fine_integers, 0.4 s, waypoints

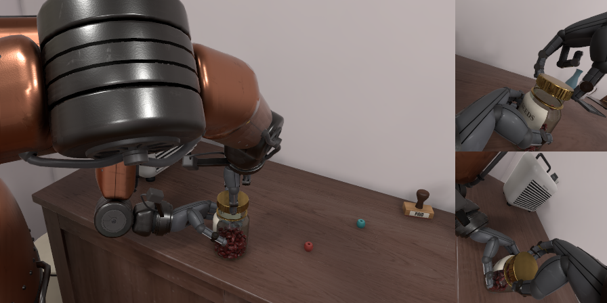R 531 -44 123, -1 0 -100, 41 91 -1, 49, tips 13 9 104, 21 71 105, 5 71 105, -8 37 47. L 529 -41 49, 60 -75 -27, -78 -62 0, 59, tips 13 -5 105, 18 -76 105, 4 -76 105, -11 -77 102. Camera 256 -577 527, 39 80 -46, 91 -42 4
53076,-4432,12255,-6611,-30621,63,4905,1252,919,10430,2072,7077,10525,487,7091,10513,-837,3663,4667,52918,-4128,4922,19417,-9322,14730,5870,1272,-476,10457,1812,-7582,10535,364,-7628,10511,-1065,-7694,10184

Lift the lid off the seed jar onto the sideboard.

54302,-4002,14470,-8537,-30119,34,3430,1682,5410,8736,1818,4608,10029,505,4822,9830,-836,3671,4669,52919,-4112,4954,19416,-9319,14734,4398,1726,-5608,8654,1738,-4432,10027,398,-5683,10202,-1057,-6947,10194
